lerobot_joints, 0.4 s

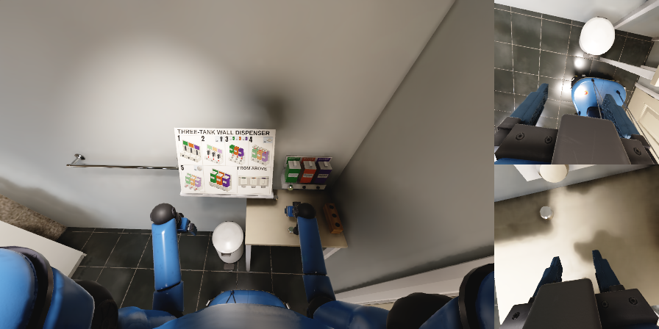R joints 2 -1 97 1 -68 -2, 532 -227 99, 46 0 -89, 0 -100 0, 54. L joints 17 -8 121 2 -107 -16, 382 300 166, 10 0 -99, 0 -100 0, 94. Torso joints 800. Base. Camera 109 3 926, 68 2 -74, 3 -100 0
{"right_j1.pos": 2.0, "right_j2.pos": -1.2, "right_j3.pos": 97.1, "right_j4.pos": 1.1, "right_j5.pos": -68.3, "right_j6.pos": -1.9, "right_grip.pos": 57, "left_j1.pos": 16.9, "left_j2.pos": -8.2, "left_j3.pos": 120.9, "left_j4.pos": 1.9, "left_j5.pos": -107.1, "left_j6.pos": -16.4, "left_grip.pos": 100, "t1.pos": 800.4, "forward.pos": 0.0, "left.pos": 0.0, "turn_left.pos": 0.0}

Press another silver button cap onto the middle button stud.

{"right_j1.pos": 2.1, "right_j2.pos": 2.7, "right_j3.pos": 90.5, "right_j4.pos": 0.5, "right_j5.pos": -83.8, "right_j6.pos": -1.9, "right_grip.pos": 57, "left_j1.pos": 16.9, "left_j2.pos": -8.2, "left_j3.pos": 120.9, "left_j4.pos": 1.9, "left_j5.pos": -107.1, "left_j6.pos": -16.4, "left_grip.pos": 100, "t1.pos": 800.4, "forward.pos": 0.1, "left.pos": 0.1, "turn_left.pos": 0.0}
